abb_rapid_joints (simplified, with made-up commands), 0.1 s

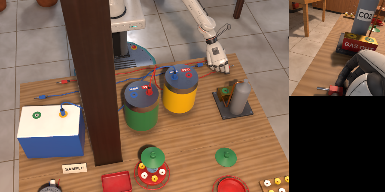R joints -54 49 91 -90 25 139, 549 591 -2, 4 41 -91, 99 -11 0, 5, tips 25 47 154, 26 85 156, 9 62 92, -14 58 82, -30 58 74. Torso joints 459. Base. Camera 1821 -163 1563, -59 13 -79, 19 98 1
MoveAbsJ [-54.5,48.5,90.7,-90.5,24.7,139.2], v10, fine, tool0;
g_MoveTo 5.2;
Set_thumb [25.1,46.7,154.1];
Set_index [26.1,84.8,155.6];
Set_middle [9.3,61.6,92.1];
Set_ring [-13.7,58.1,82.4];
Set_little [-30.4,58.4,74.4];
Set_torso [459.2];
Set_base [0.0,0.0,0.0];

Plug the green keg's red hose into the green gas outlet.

MoveAbsJ [-54.5,47.3,91.0,-88.6,25.3,136.6], v80, fine, tool0;
g_MoveTo 0.0;
Set_thumb [25.9,58.1,149.2];
Set_index [27.7,74.6,151.6];
Set_middle [9.3,63.2,89.8];
Set_ring [-14.8,59.5,80.0];
Set_little [-30.4,59.3,72.4];
Set_base [-0.1,-0.1,0.0];
